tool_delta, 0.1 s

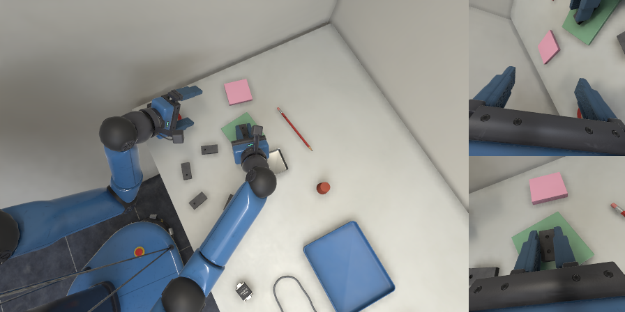R 31 788 308, -16 56 82, 98 0 19, 24. L -114 693 338, 60 57 56, -30 81 -50, 94. Camera 817, 0 96 28, 100 0 0

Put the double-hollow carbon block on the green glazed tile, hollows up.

R498500501500499500514 L500500501
